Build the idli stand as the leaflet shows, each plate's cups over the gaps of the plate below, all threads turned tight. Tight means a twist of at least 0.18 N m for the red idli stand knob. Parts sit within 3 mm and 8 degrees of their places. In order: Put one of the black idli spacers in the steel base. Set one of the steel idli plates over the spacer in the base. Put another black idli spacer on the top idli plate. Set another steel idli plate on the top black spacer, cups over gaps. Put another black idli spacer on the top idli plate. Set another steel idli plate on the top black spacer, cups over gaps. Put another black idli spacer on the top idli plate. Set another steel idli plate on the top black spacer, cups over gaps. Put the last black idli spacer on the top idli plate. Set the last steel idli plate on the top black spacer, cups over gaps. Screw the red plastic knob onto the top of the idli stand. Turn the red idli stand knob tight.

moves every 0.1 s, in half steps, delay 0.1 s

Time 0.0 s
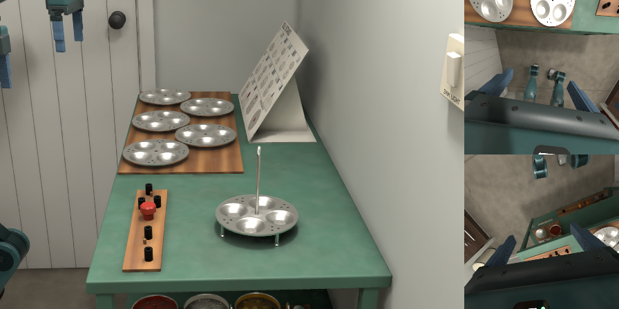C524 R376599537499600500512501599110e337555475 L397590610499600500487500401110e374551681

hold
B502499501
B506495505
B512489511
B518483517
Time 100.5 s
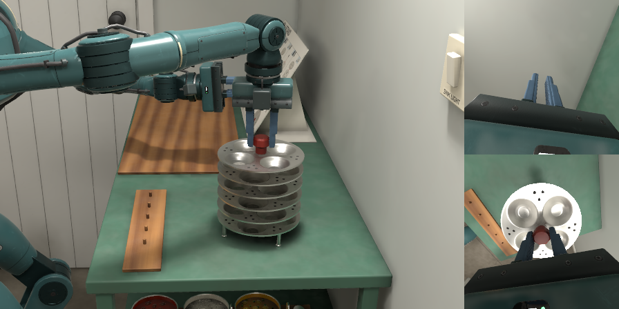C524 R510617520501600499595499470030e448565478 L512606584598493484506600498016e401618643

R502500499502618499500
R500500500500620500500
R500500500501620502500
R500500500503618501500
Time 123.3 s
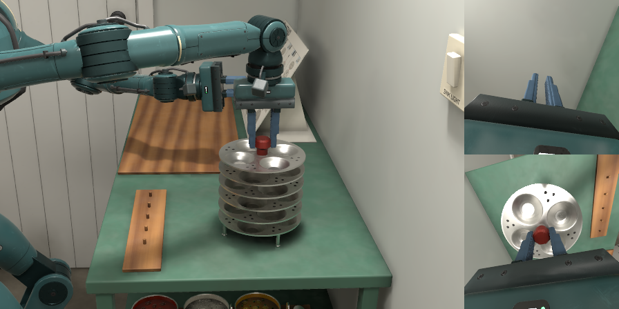C524 R511617520500600499400500494030e447562480 L512606584598493484506600498016e401618643

hold
R500516500501530502500
R500516500501554502500
R500516500501544502500
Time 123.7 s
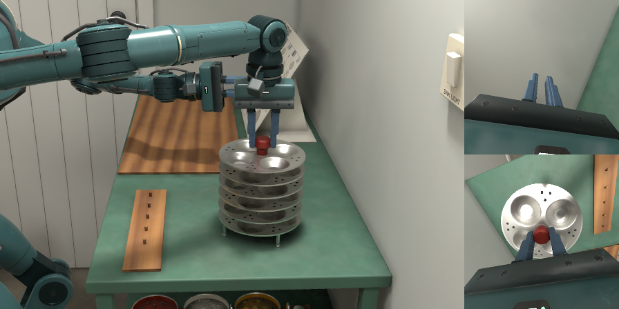C524 R511617520500600500401500517030e447562480 L512606584598493484506600498016e401618643

hold
hold
hold
R500516500501518502500
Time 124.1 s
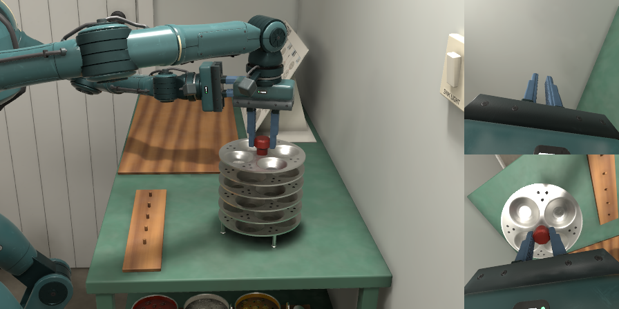C524 R511617520500600500402500520030e447562480 L512606584598493484506600498016e401618643

R500516500501532502500
R500516500501526502500
hold
hold
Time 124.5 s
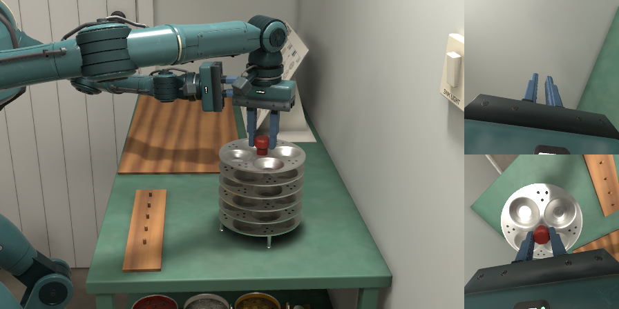C524 R511617520500600500406500533030e447562480 L512606584598493484506600498016e401618643

R499512498
R499508498
R499504498
R500498500501502502526
R500482500
R498464501
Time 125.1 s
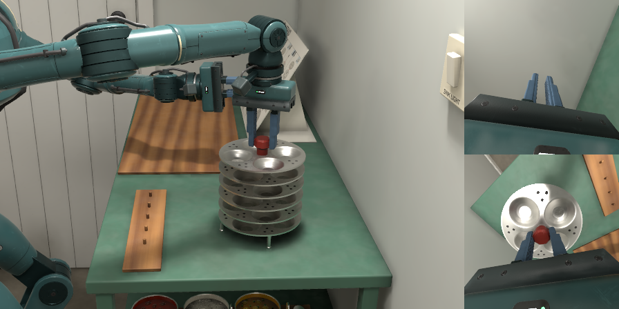C524 R511617520500600500406500534040e447561480 L512606584598494484506600498016e401618643

R486440502
R471428505
R446430508
R426442513
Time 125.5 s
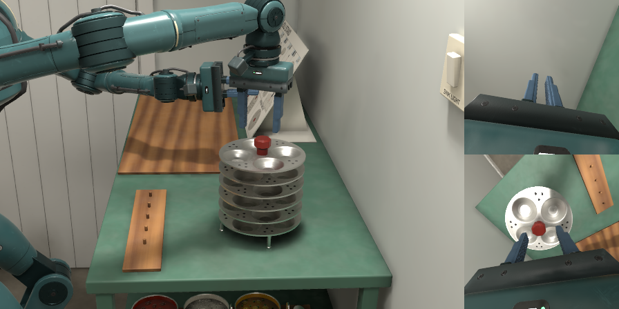C524 R507605520500600500406500534056e445554477 L512606584598493484506600498016e401618643

R428462512
R446478508
R471492505
hold
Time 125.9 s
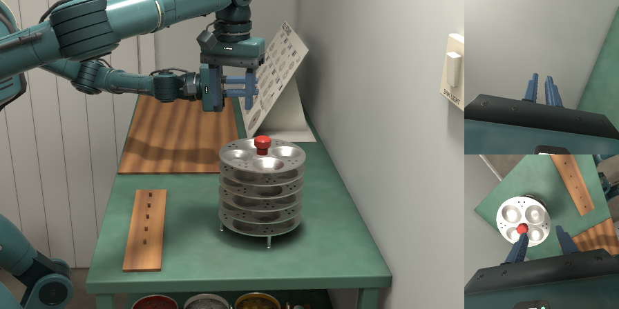C524 R494597522500600500406500534056e441550469 L512606584598493484506600498016e401618643

hold
hold
hold
hold
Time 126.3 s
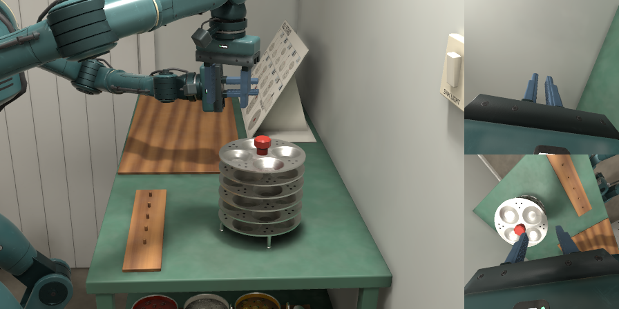C524 R494597523500600500406500534056e441550469 L512606584598494484506600498016e401618643

hold
hold
hold
hold
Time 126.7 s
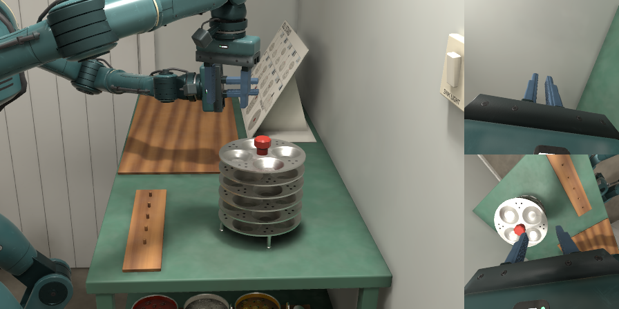C524 R494597523500600500406500534056e441550469 L512606584598493484506600498016e401618643

hold
hold
